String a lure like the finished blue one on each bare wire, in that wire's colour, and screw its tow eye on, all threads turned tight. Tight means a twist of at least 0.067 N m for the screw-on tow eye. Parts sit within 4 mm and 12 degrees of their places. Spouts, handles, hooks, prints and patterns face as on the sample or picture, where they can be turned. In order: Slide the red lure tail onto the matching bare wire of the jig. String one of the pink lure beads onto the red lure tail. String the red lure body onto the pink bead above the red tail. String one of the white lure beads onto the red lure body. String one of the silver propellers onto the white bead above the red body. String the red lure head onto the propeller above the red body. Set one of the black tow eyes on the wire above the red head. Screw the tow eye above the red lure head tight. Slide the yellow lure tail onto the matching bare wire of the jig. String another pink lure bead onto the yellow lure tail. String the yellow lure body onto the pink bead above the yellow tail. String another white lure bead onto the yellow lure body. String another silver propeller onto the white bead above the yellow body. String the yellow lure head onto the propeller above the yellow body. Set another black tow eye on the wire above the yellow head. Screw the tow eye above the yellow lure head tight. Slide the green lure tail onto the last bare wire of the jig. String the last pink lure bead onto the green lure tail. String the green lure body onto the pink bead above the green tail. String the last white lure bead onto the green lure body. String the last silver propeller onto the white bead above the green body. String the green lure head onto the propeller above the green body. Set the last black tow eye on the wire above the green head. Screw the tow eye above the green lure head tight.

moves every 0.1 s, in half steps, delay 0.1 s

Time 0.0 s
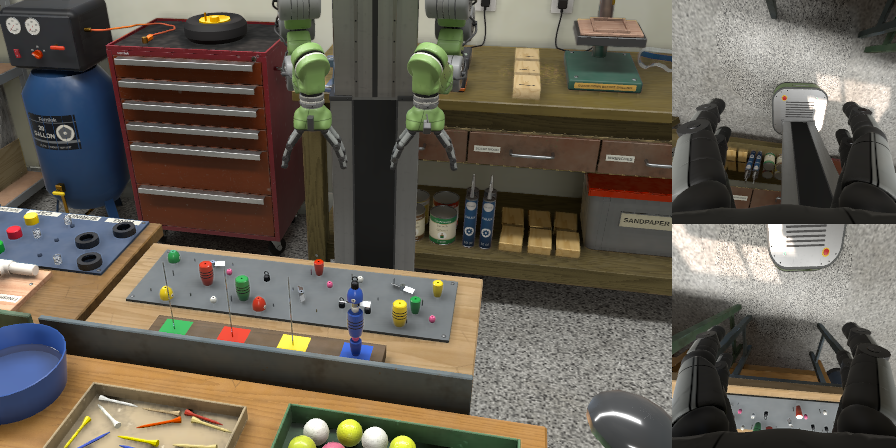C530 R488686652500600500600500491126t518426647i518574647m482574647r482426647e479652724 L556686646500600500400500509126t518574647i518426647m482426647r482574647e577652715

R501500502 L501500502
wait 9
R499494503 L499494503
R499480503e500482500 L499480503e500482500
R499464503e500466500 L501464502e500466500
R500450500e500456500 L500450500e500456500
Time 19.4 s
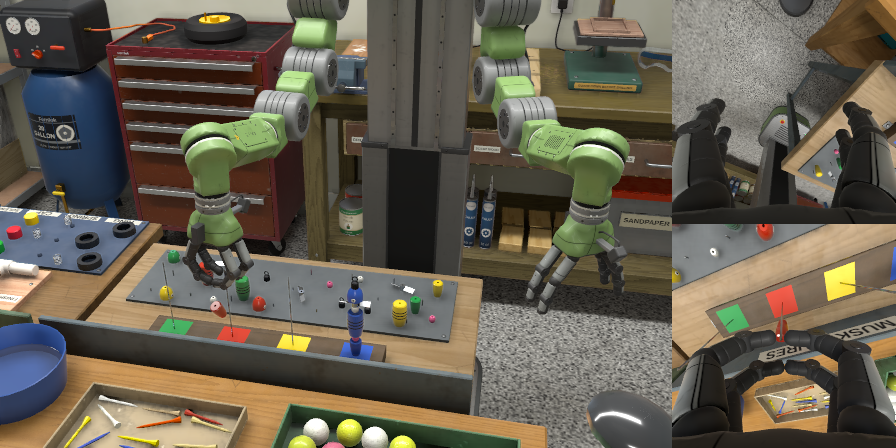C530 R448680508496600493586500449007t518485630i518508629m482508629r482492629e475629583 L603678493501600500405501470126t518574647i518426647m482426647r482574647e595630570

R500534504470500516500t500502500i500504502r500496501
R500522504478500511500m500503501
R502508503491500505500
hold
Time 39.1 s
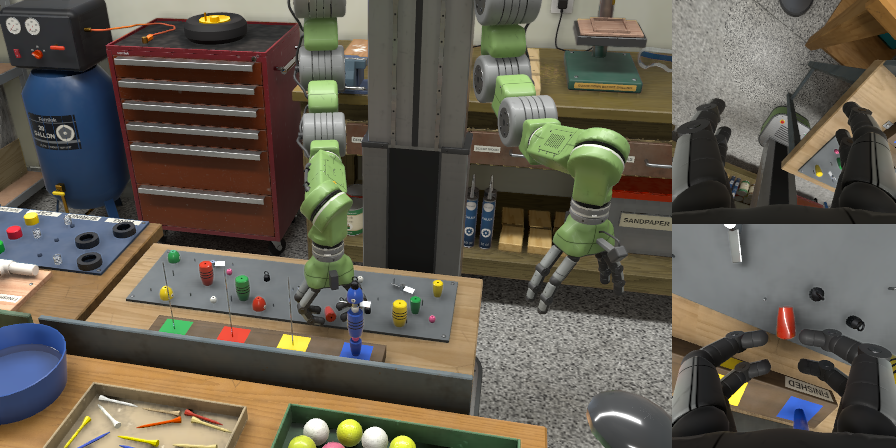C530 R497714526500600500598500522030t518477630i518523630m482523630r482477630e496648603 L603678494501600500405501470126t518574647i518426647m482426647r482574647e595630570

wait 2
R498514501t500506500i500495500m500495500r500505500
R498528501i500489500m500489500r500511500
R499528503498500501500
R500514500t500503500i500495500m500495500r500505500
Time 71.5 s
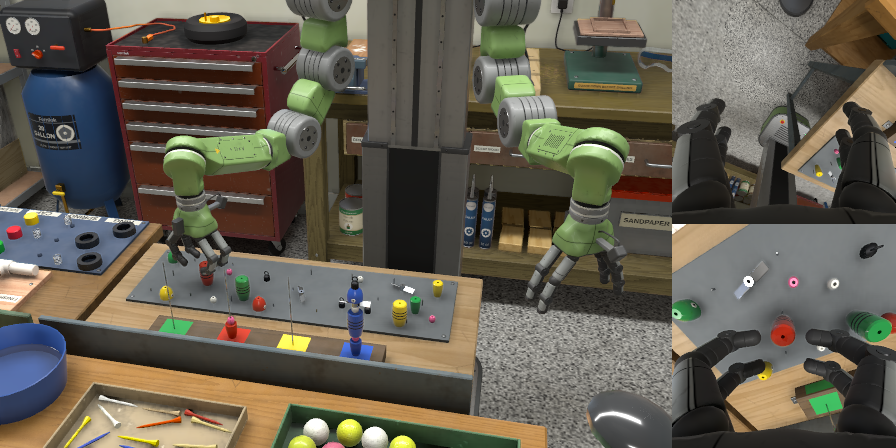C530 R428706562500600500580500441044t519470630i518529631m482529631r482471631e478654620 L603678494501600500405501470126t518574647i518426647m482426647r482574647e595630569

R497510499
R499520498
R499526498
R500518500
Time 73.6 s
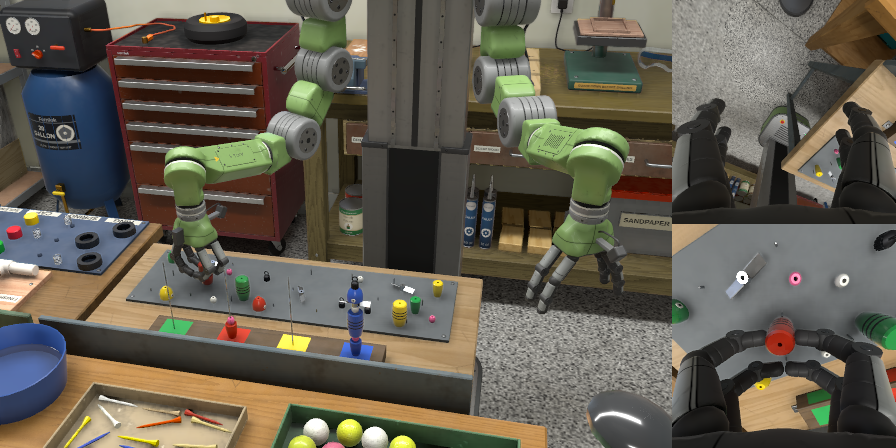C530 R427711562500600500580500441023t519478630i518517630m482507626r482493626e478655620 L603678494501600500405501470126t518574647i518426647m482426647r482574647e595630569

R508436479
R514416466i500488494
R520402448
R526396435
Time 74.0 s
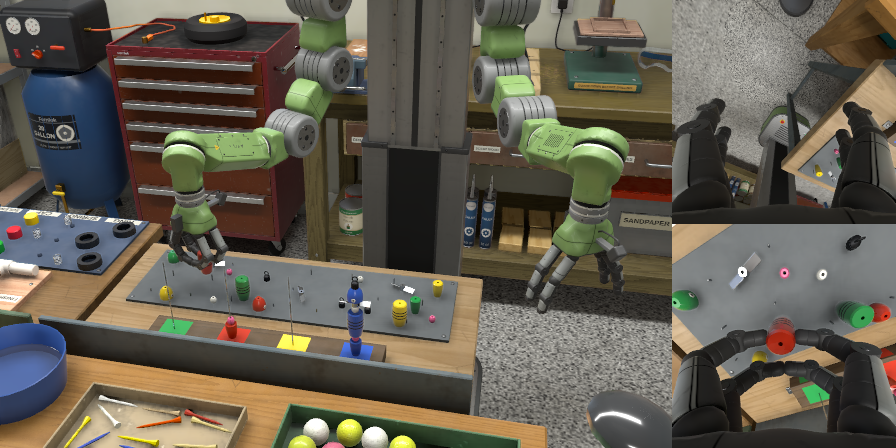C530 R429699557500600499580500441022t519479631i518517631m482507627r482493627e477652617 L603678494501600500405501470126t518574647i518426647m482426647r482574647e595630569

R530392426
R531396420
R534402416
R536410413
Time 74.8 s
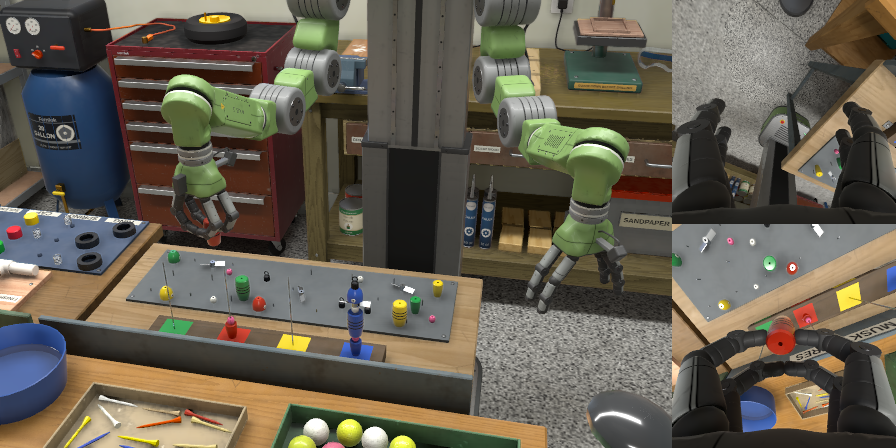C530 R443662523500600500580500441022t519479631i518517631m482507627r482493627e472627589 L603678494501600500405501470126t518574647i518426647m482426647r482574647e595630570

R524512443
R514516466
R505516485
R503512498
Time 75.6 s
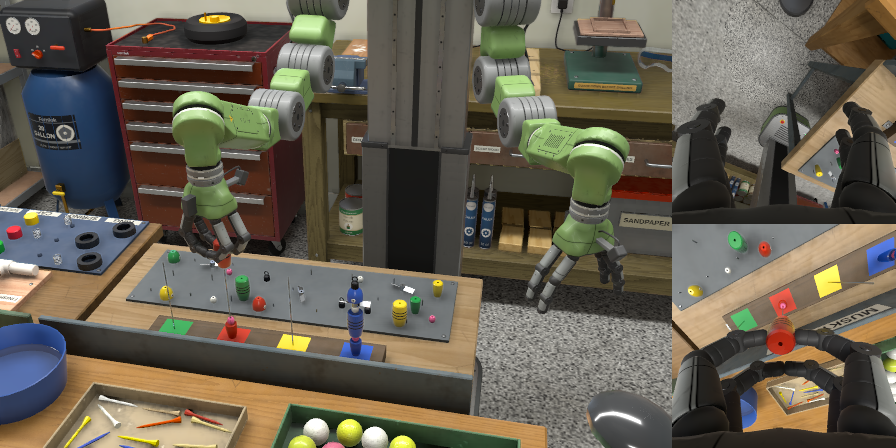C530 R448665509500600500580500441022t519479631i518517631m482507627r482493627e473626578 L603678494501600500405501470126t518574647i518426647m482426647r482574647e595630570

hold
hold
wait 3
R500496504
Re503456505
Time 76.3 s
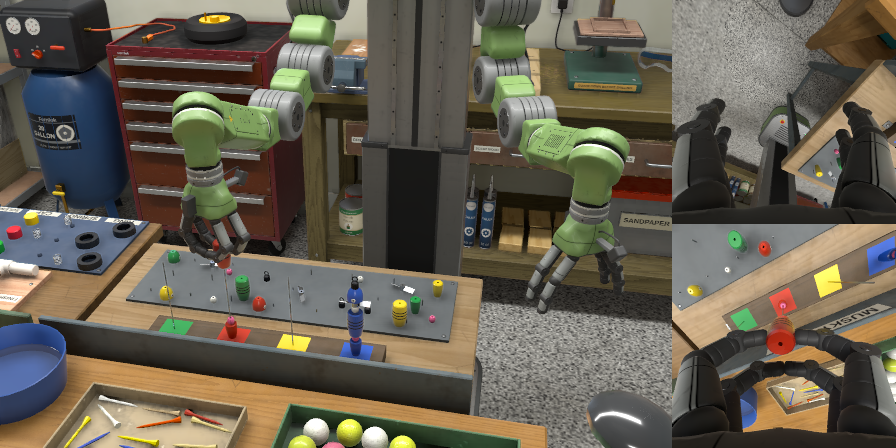C530 R448665509500600500580500441022t519479631i518517631m482507627r482493627e473626578 L603678494501600500405501470126t518574647i518426647m482426647r482574647e595630570

Re503456505
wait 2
R502500503
R502504503
R502512503
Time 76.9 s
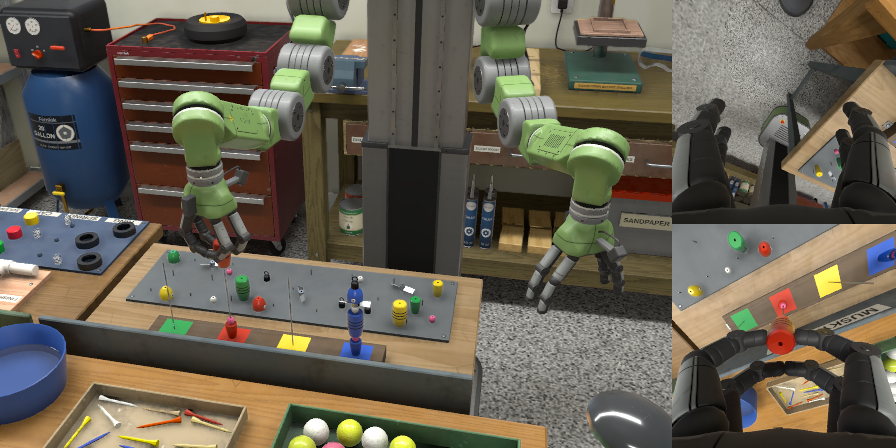C530 R448665509500600500580500441022t519479631i518517631m482507627r482493627e473626579 L603678494501600500405501470126t518574647i518426647m482426647r482574647e595630570

R502520503
R502534503
R499548503
R499564503
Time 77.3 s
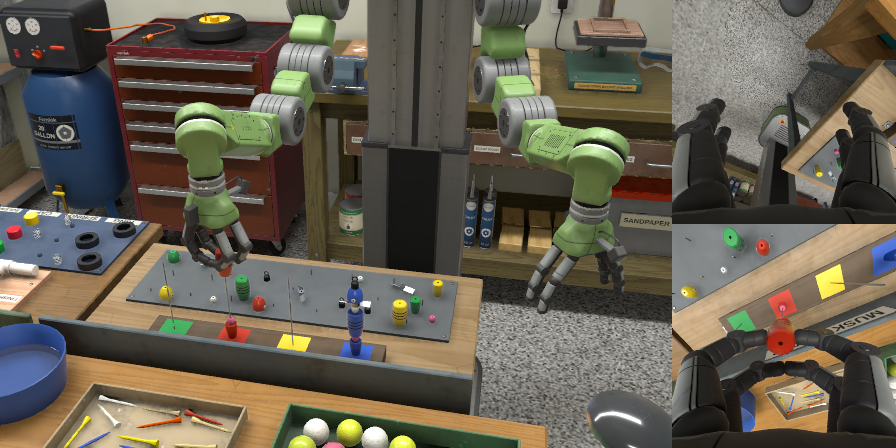C530 R449671509500600500580500441022t519479631i518517631m482507627r482493627e473629579 L603678494501600500405501470126t518574647i518426647m482426647r482574647e595630570

R500578504
R500580504500500500500
R500570504
R500552504
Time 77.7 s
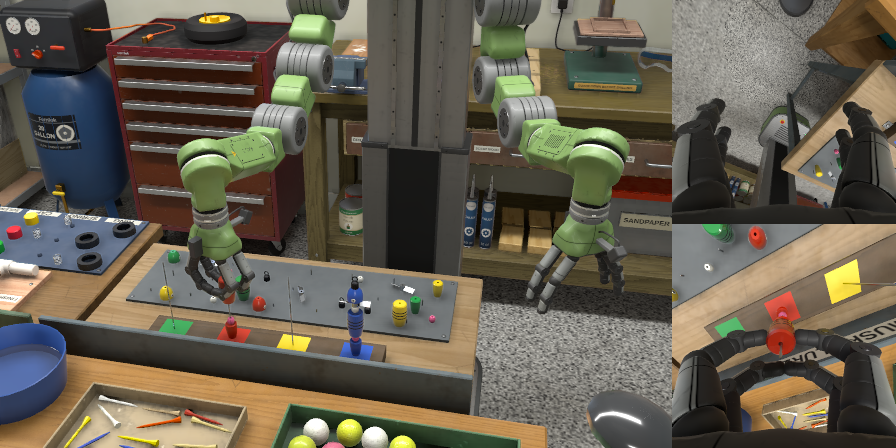C530 R448687509500600501580500441022t519479631i518517631m482507627r482493627e474635581 L603678494501600500405501470126t518574647i518426647m482426647r482574647e595630570

R500534504
R500516504
hold
R500500504
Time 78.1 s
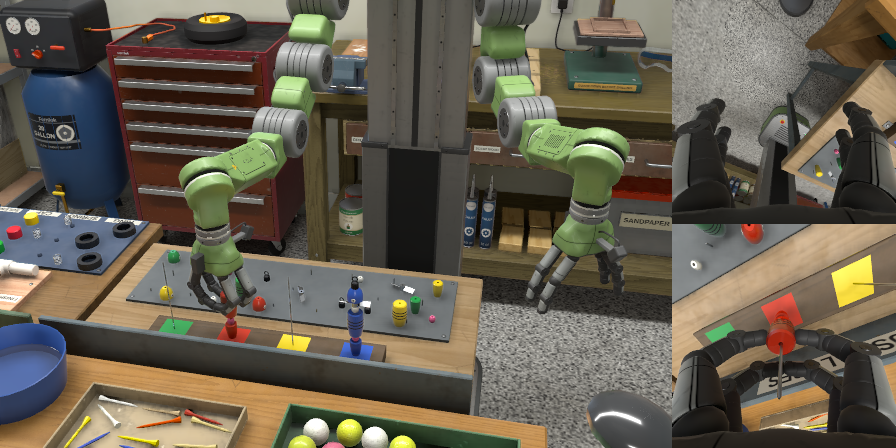C530 R448693509500600500580500441022t519479630i518517631m482507627r482493627e474637582 L603678494501600500405501470126t518574647i518426647m482426647r482574647e595630570

hold
Rt500505498i500491495m500499499r500501499
R502500503t500502500i500497499m500499500r500501500
R502502503t500499500i500501500m500501500r500499500
Rt500499500i500501500
R499500503t500498500i500502500m500502500r500498500
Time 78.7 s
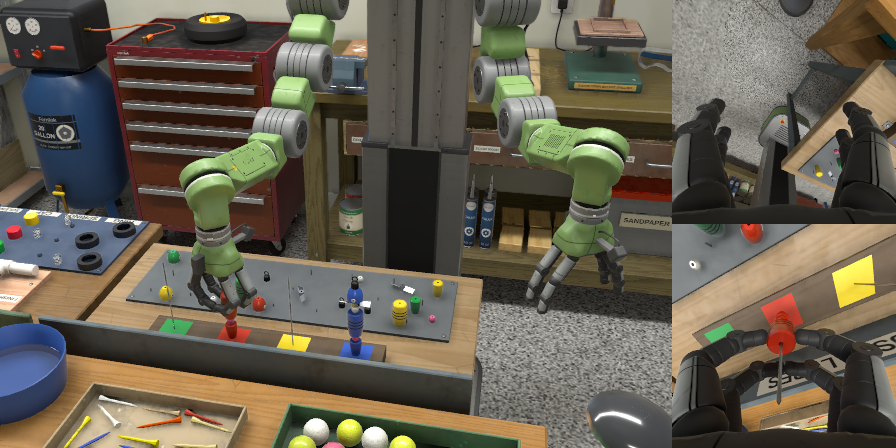C530 R449694509500600500580500441025t519478631i518518631m482507627r482493627e474637582 L603678494501600500405501470126t518574647i518426647m482426647r482574647e595630570

R499500503t500497500i500502500m500503500r500497500
R499498503t500495500i500505500m500508501r500492501
R502482503t500494500i500508499m500515502r500485502
R504464507t500498500i500506499m500515503r500485503
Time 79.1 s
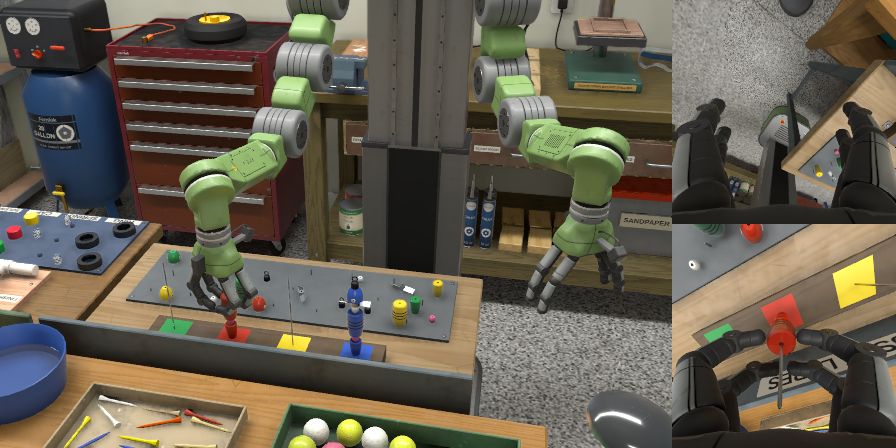C530 R449694509500600500580500441032t519474631i518521631m482512628r482488628e474637582 L603678494501600500405501470126t518574647i518426647m482426647r482574647e595630570

R513450522t499501499
R525448537t499502500
R535462554m500503501r500497501
R538486566
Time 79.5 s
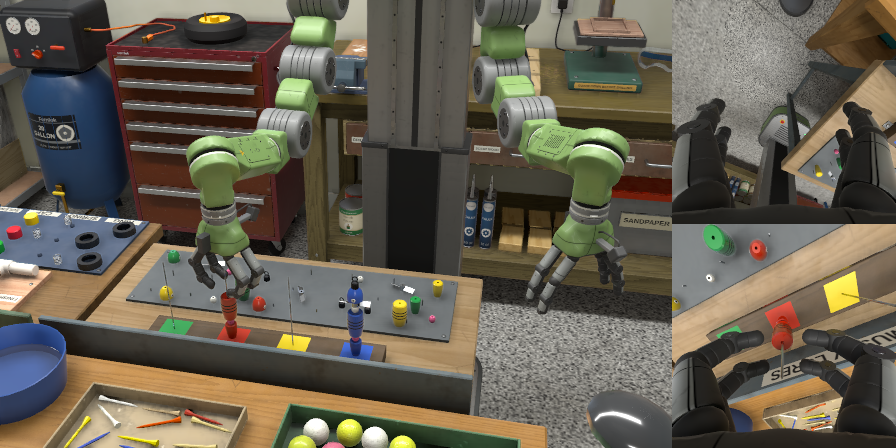C530 R452684514500600499580500441037t518473630i518526631m482525630r482475630e476639585 L603678494501600500405501470126t518574647i518426647m482426647r482574647e595630570

R523516573
R498538569
R463562567
R440578562
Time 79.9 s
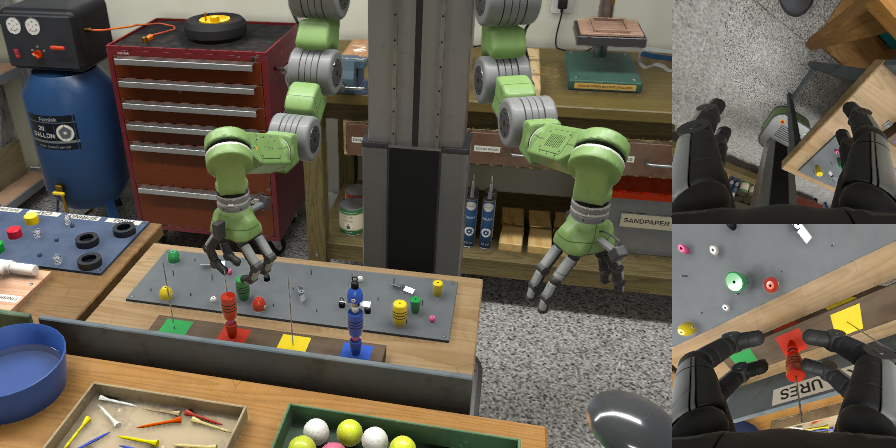C530 R455688528500600499581500441037t518473631i518526631m482526631r482474631e480646596 L603678494501600500405501470126t518574647i518426647m482426647r482574647e595630570

R427586556
R425582550
R436572546
R449558540
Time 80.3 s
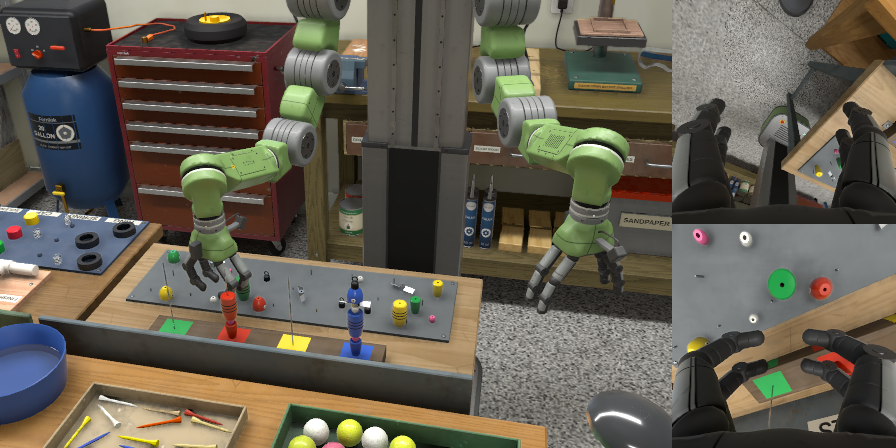C530 R440706538501600500580500441037t518473631i518526631m482526631r482474631e477653605 L603678494501600500405501470126t518574647i518426647m482426647r482574647e595630569

R467542530
R477530521
R488518514
R495508508
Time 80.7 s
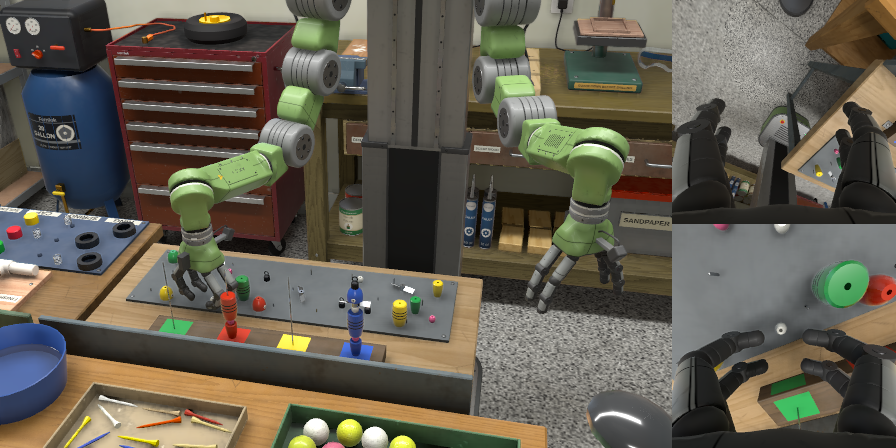C530 R433715544501600500580500441037t518473631i518526631m482526631r482474631e475655609 L603678494501600500405501470126t518574647i518426647m482426647r482574647e595630570

R499502505
hold
hold
hold
hold
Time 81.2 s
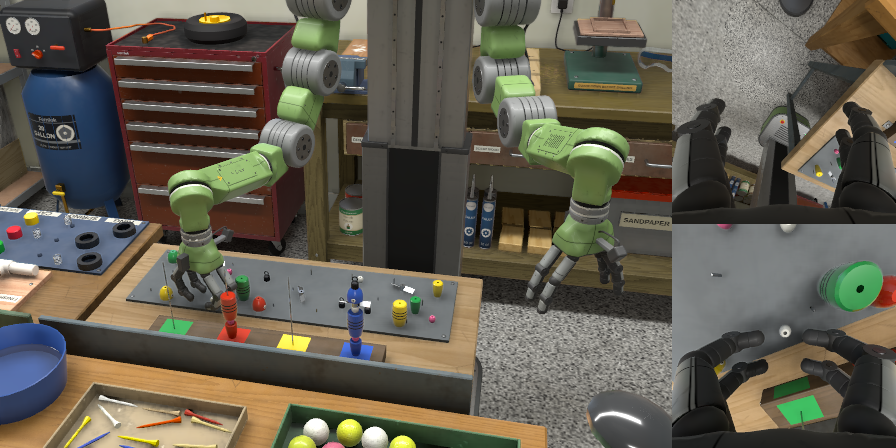C530 R433715544500600500580500441037t518473631i518526631m482526631r482474631e475655609 L603678494501600500405501470126t518574647i518426647m482426647r482574647e595630569

hold
hold
R500500500
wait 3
R503508501t500506500i500495500m500495500r500505500
R504518500
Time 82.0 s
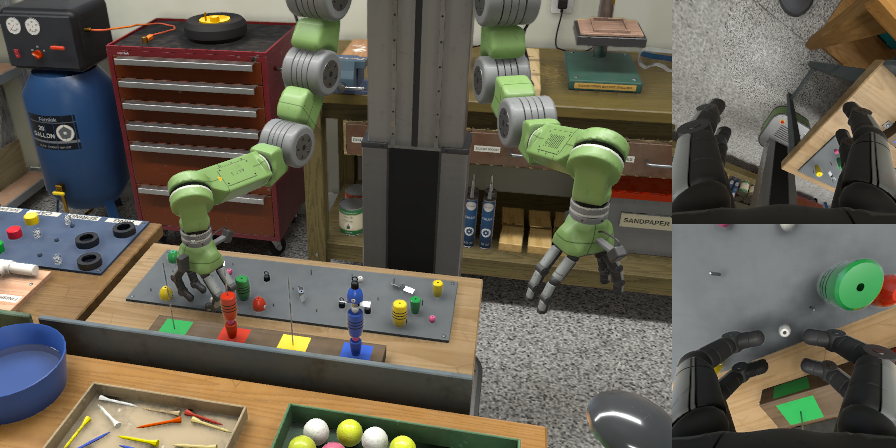C530 R433716544500600500580500441037t518473631i518526631m482526631r482474631e475655609 L603678494501600500405501470126t518574647i518426647m482426647r482574647e595630569

R503518501i500495500m500495500r500505500
R501510502t500503500i500495500m500495500r500505500
Ri500495500m500495500r500505500
Rt500502500i500495500m500495500r500505500
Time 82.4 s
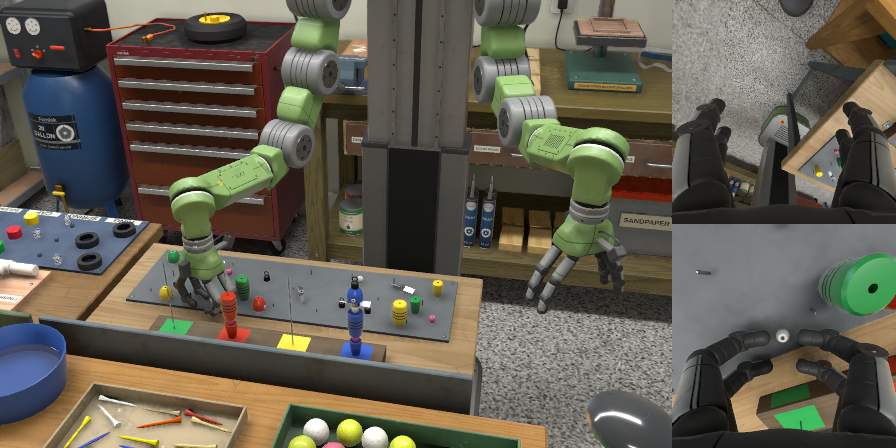C530 R433719544500600500581500441024t518480631i518520631m482520631r482480631e475655609 L603678494501600500405501470126t518574647i518426647m482426647r482574647e595630569

Rt500503500i500495500m500495500r500505500
Rt500504500i500495500m500495500r500505500
Rt500504500i500495500m500495500r500505500
Rt500504500i500495500m500495500r500505500
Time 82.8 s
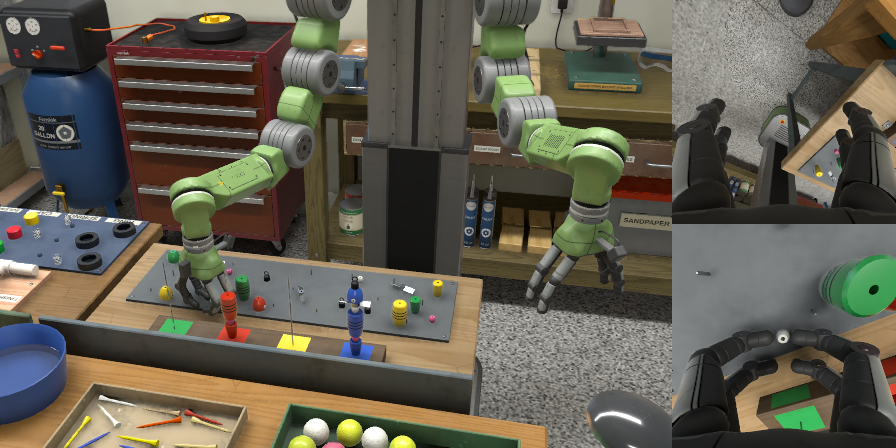C530 R433719544500600500580500441015t518483631i518514631m482514631r482486631e475655609 L603678494501600500405501470126t518574647i518426647m482426647r482574647e595630569

Rt500504500i500495500m500495500r500505500
Rt500504500i500495500m500495500r500505500
Rt500499500i500500499m500495500r500505500
Rt500501499i500499499m500497500r500503500
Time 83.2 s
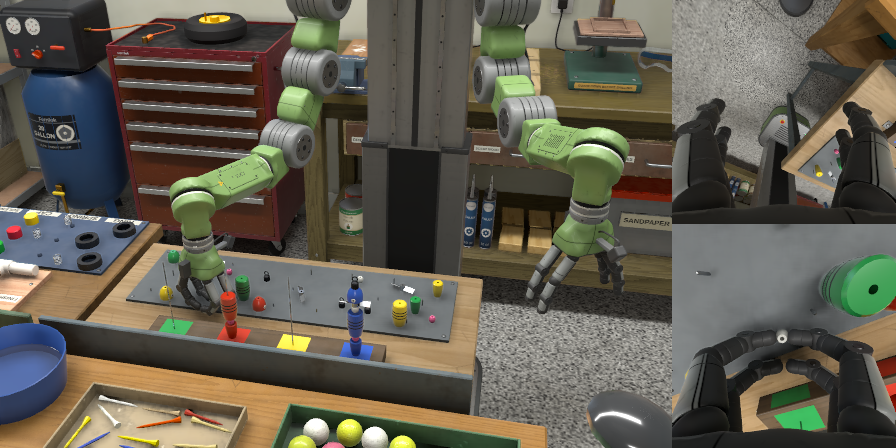C530 R433719544500600500580500441009t518486632i518511632m482508631r482492631e475655609 L603678494501600500405501470126t518574647i518426647m482426647r482574647e595630569

Rt500503497i500495497m500498498r500502498
R501500502t500506497i500492497m500495496r500505496
Rt500506497i500490495m500493495r500507495
R501496502
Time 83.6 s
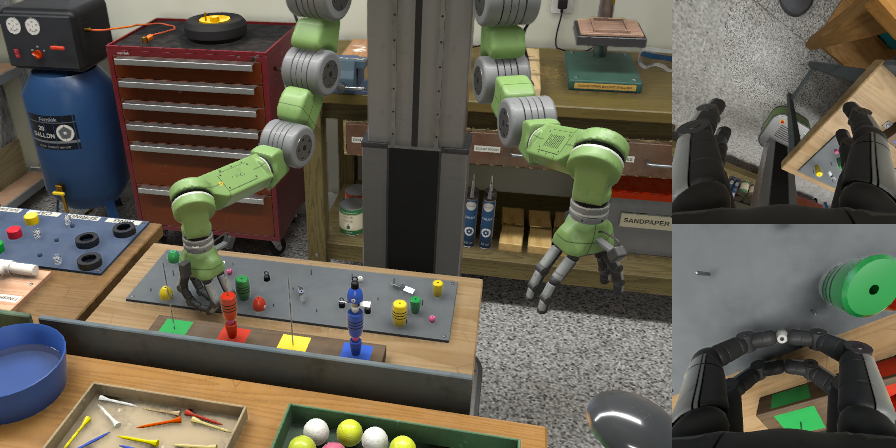C530 R433719544500600500580500441008t518487631i518510631m482506630r482494630e475655609 L603678494501600500405501470126t518574647i518426647m482426647r482574647e595630569

R501480502t500507497
R502460499
R504428491
R507402481
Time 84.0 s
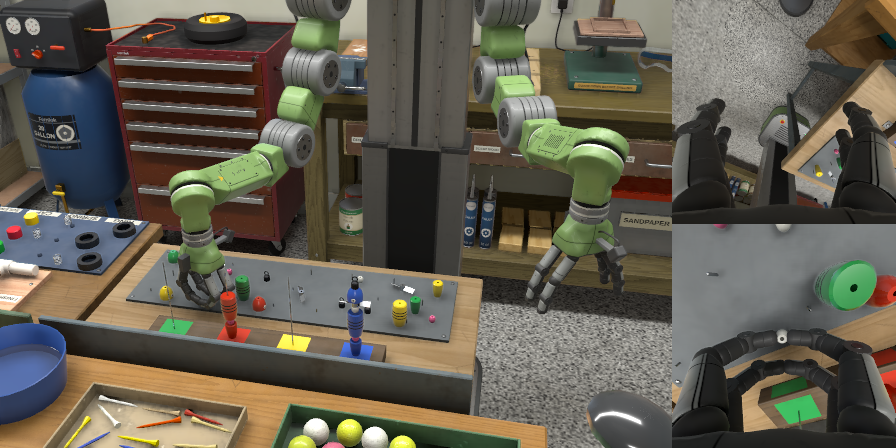C530 R433714544500600500580500441007t518487631i518510631m482506629r482494629e475655609 L603678494501600500405501470126t518574647i518426647m482426647r482574647e595630569

R516384465
R523380449
R529382436
R532386425
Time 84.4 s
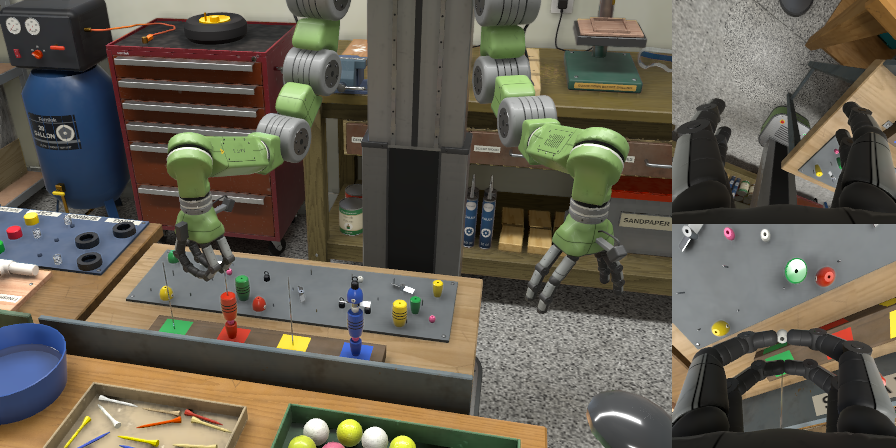C530 R437691535500600500580500441007t518487631i518510631m482506629r482494629e474649602 L603678494501600500405501470126t518574647i518426647m482426647r482574647e595630569

R534400421
R535418423
R534448428
R529472436
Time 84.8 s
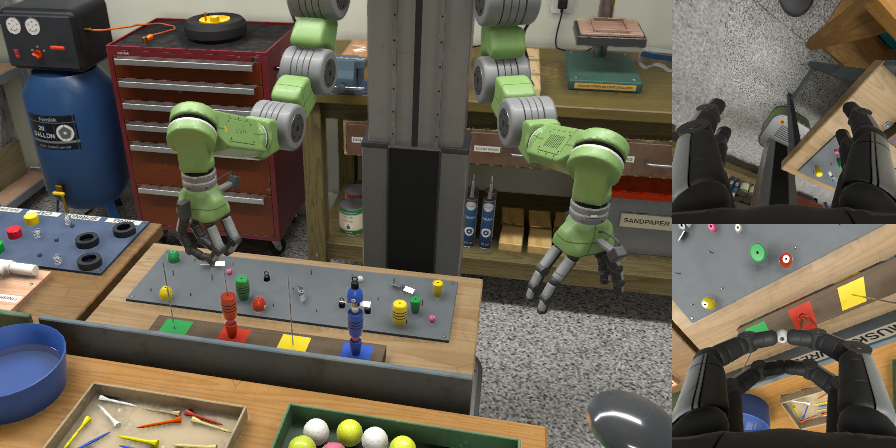C530 R444672519500600500580500441007t518487631i518510631m482506629r482494629e472636588 L603678494501600500405501470126t518574647i518426647m482426647r482574647e595630570

R522498452
R515514467
R507518484
R502512496
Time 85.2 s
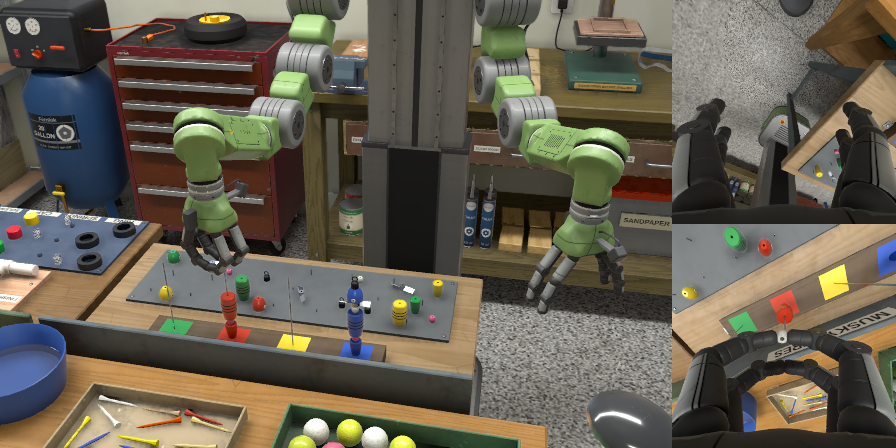C530 R448672509500600501580500441007t518487631i518510631m482506629r482494629e473631579 L603678494501600500405501470126t518574647i518426647m482426647r482574647e595630570

hold
hold
hold
hold
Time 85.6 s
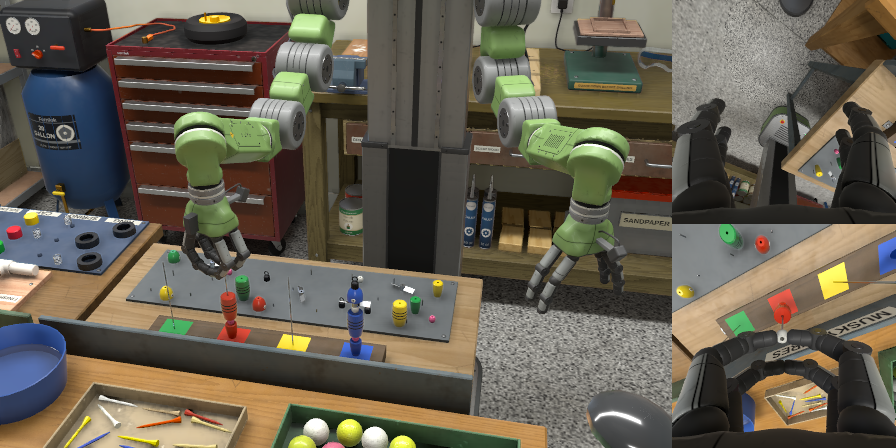C530 R448673509500600500580500441007t518487631i518510631m482506629r482494629e473631579 L603678494501600500405501470126t518574647i518426647m482426647r482574647e595630570

R501504502
R501508502
R502512503
R500516504
R500526504
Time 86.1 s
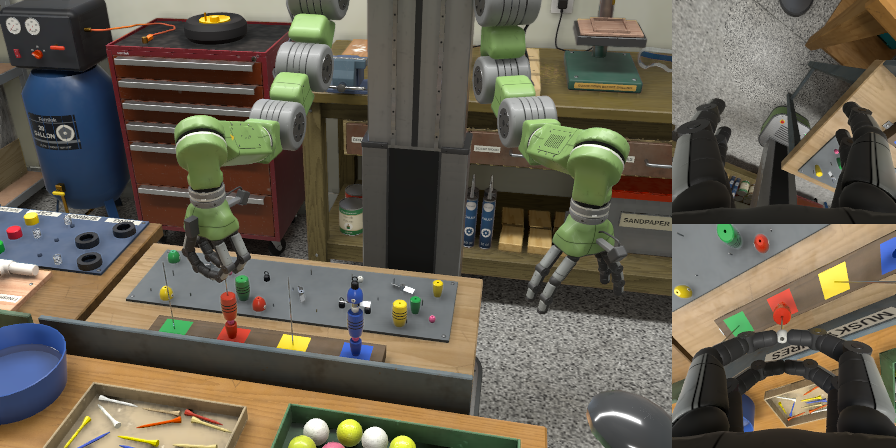C530 R448675508500600500580500441007t518487631i518510631m482506629r482494629e473632579 L603678494501600500405501470126t518574647i518426647m482426647r482574647e595630570

R499536503
R499544503
R499546503
R500538504
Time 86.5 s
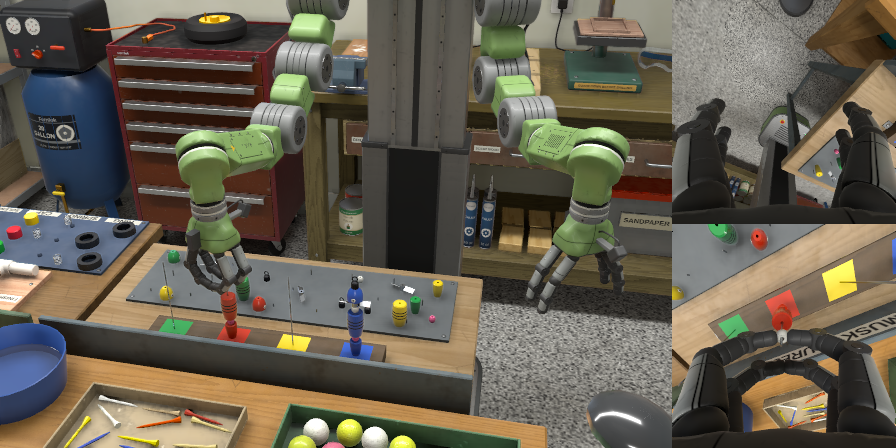C530 R448682508500600500581500441007t518487631i518510631m482506629r482494629e474634580 L603678494501600500405501470126t518574647i518426647m482426647r482574647e595630570

R500526504
R502512503
hold
hold
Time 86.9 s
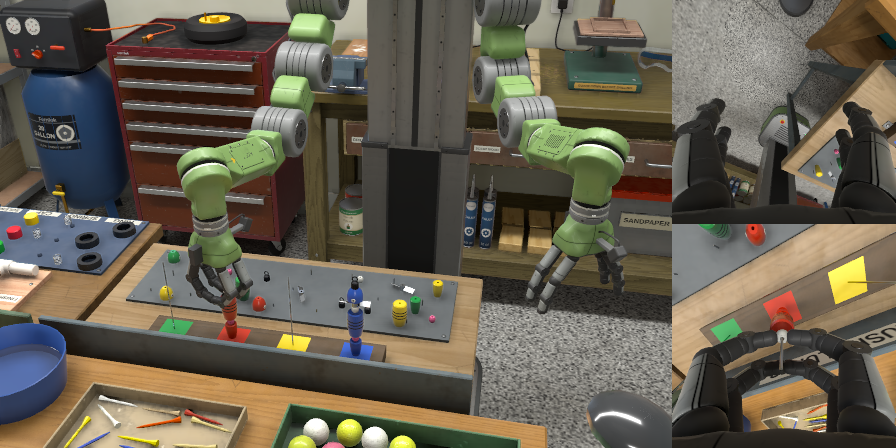C530 R448689509500600500580500441007t518487631i518510631m482506629r482494629e474636581 L603678494501600500405501470126t518574647i518426647m482426647r482574647e595630570

hold
R499500503t500503498i500495497m500497498r500503498
R499502503t500500499i500499500m500499500r500501500
R499502503t500499500i500501500m500501500r500499500
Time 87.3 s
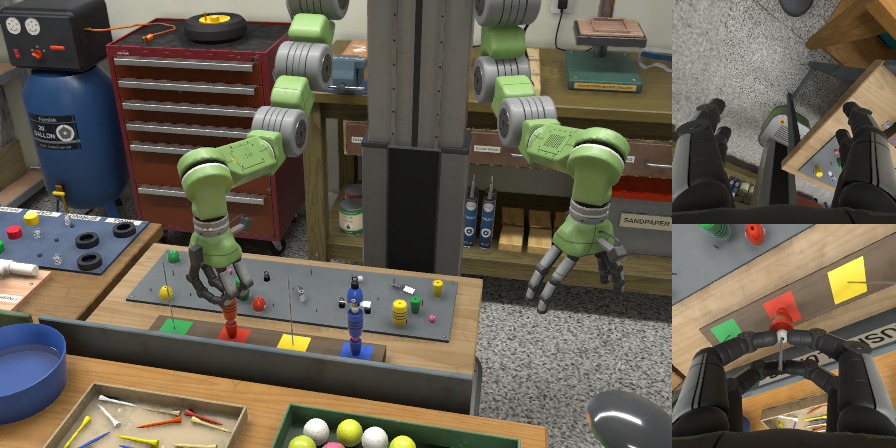C530 R448689508500600500580500441007t518487631i518510631m482506629r482494629e474636581 L603678494501600500405501470126t518574647i518426647m482426647r482574647e595630570

Rt500498500i500502500m500502500r500498500
R499500503t500498500i500502500m500502500r500498500
R500498504t500497500i500503500m500503500r500497500
R500484504t500494499i500506499m500509500r500491500
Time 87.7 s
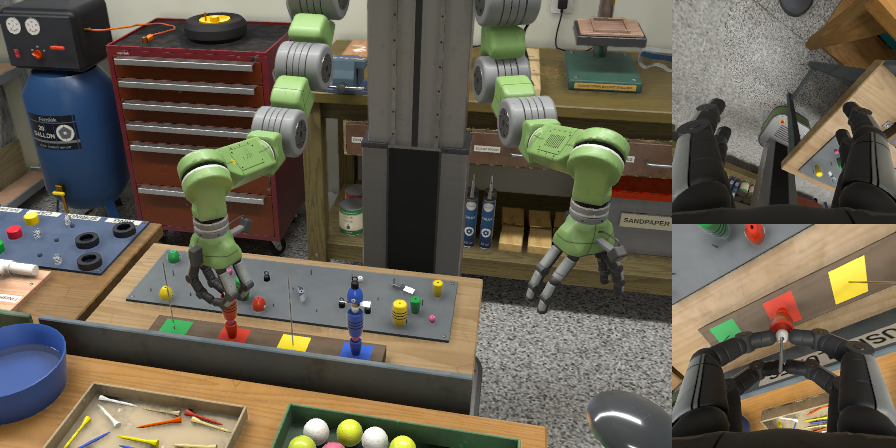C530 R448689508500600500580500441012t518485631i518512631m482508630r482492630e474636581 L603678494501600500405501470126t518574647i518426647m482426647r482574647e595630570

R502462503t500497500m500509501r500491501
R508434509500490500500i500504500
R515416517500482500500t501501500
R527420528500478500500m500502500r500498500
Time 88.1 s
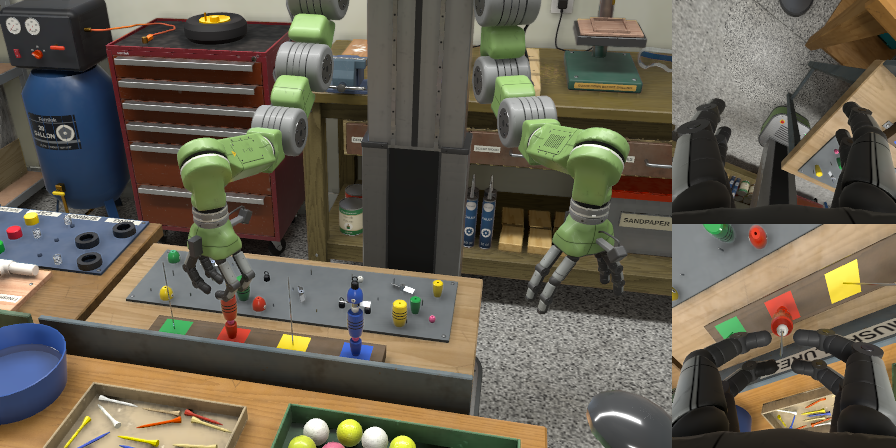C530 R449682509500600500582500443021t518481631i518518630m482516630r482484630e474635581 L603678494501600500405501470126t518574647i518426647m482426647r482574647e595630570

R538438543500476500500
R552474562502474499500
R562510575502472499500
R567548579503468501500
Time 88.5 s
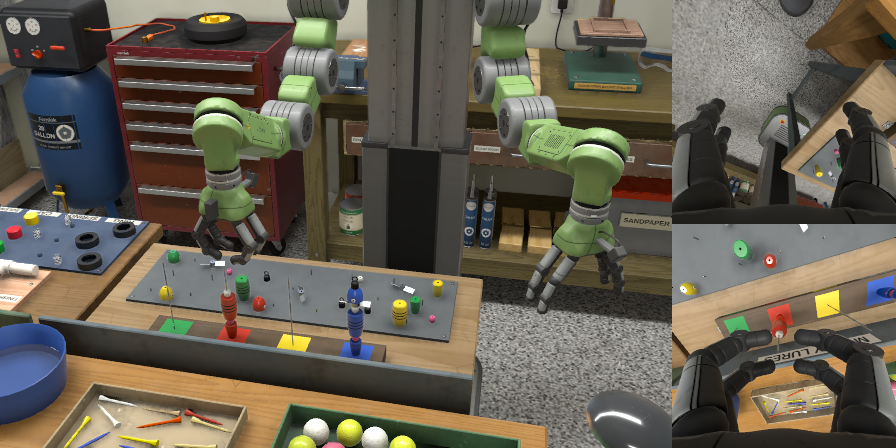C530 R456670517500600499590500457021t519481631i518518631m482518630r482482630e478635587 L603678494501600500405501470126t518574647i518426647m482426647r482574647e595630570

R566574577502466499500
R561596570502464499500
R556604565502464499500
R551606558502466499500
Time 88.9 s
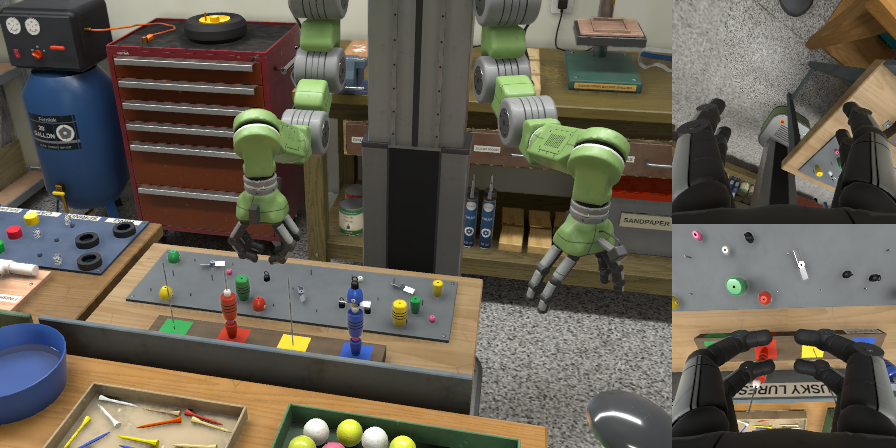C530 R469684532500600499598500479021t519481631i518518631m482518630r482482630e486648603 L603678494501600500405501470126t518574647i518426647m482426647r482574647e595630569

R547604554502468499500
R539592544500472500500
R532578537500476500500
R521556527500484500500
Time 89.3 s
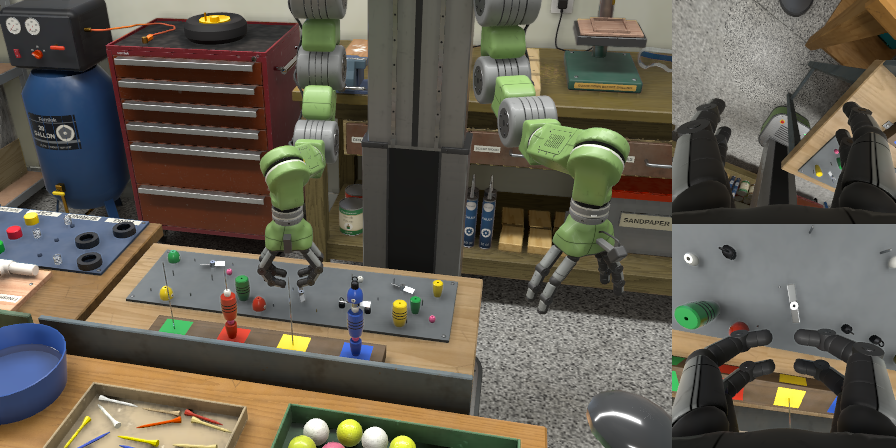C530 R479705543500600500600500502021t519481631i518518631m482518630r482482630e491658617 L603678494501600500405501470126t518574647i518426647m482426647r482574647e595630569

R514540519499490498500
R506522510
R503512505
R500504504
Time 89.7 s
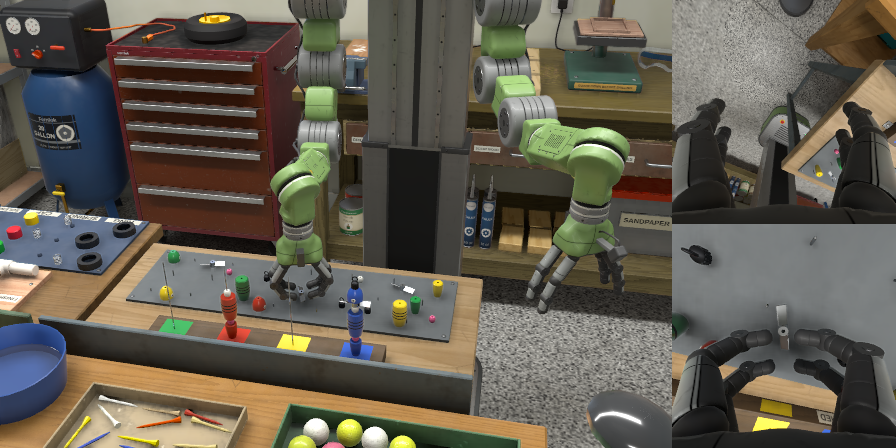C530 R482715547500600500599500511021t519481631i518518631m482518630r482482630e493661623 L603678494501600500405501470126t518574647i518426647m482426647r482574647e595630569

hold
Re501472497
hold
hold
R501512502t500506500i500495500m500495500r500505500
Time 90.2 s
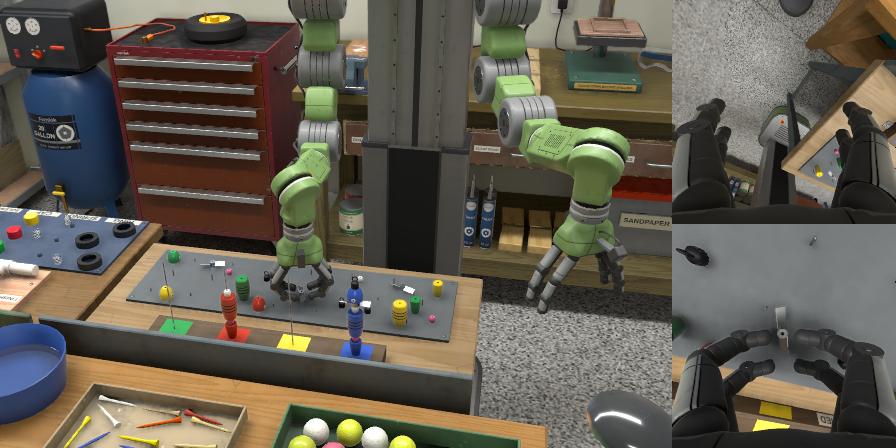C530 R483715547500600500599500511021t519481631i518518631m482518630r482482630e493661623 L603678494501600500405501470126t518574647i518426647m482426647r482574647e595630569

R501522502
R499520503i500495500m500495500
R498510501t500503500i500495500m500495500r500505500
Rt500503500i500495500m500495500r500505500
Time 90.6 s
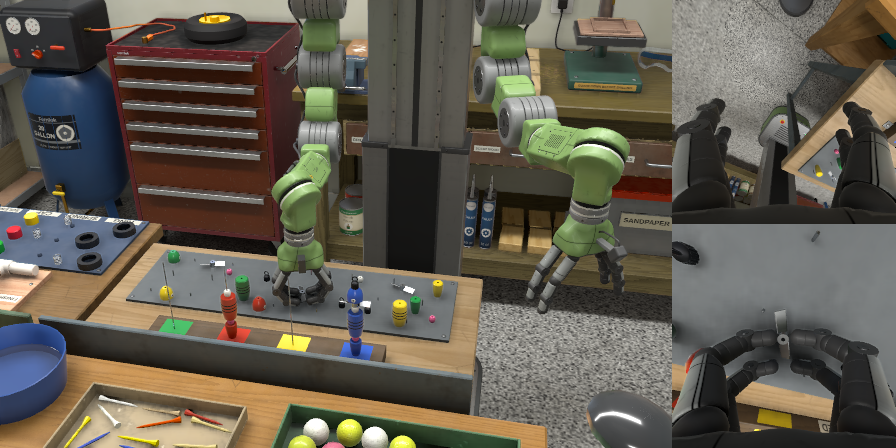C530 R483719547500600500599500511011t519487631i518514631m482514630r482486630e493661623 L603678494501600500405501470126t518574647i518426647m482426647r482574647e595630569

Rt499500500i500498500m500495500r500505500
Rt500498500i500500499m500495500r500505500
Rm500495500r500505500
Rt500501500i500498499m500499500r500501500
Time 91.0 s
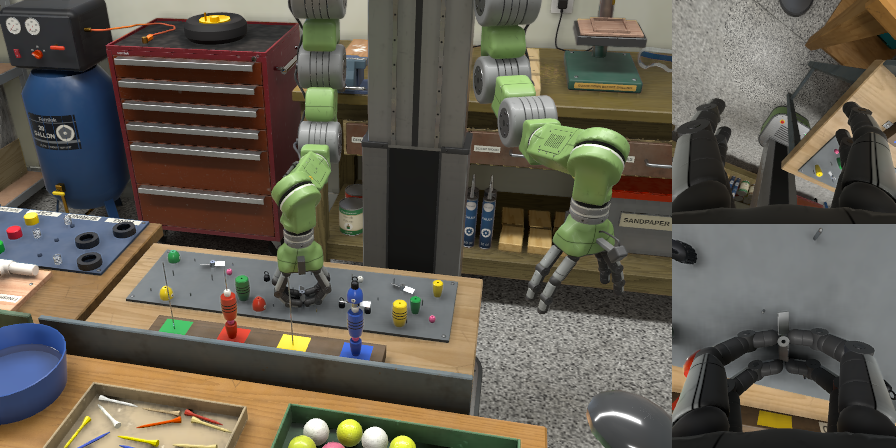C530 R483719547500600500599500511009t518487631i518512631m482508631r482491631e493661624 L603678494501600500405501470126t518574647i518426647m482426647r482574647e595630569

Rt500504499i500495498m500497498r500502498
Rt500505497i500493497m500496496r500504496
R501496502
R500482500t500505497i500493497m500495497r500505497
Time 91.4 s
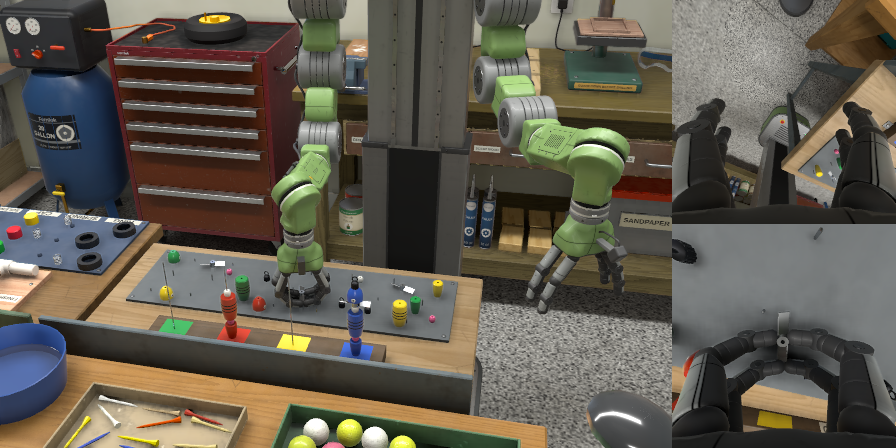C530 R483719547500600500599500511007t519488631i518511630m482507630r482493630e493661624 L603678494501600500405501470126t518574647i518426647m482426647r482574647e595630569

R497464499500496500500t500504498
R495436496500482500500i500493497
R493414488500466500500t500505498m500495498
R487396478500452500500i500492496m500494497r500505498
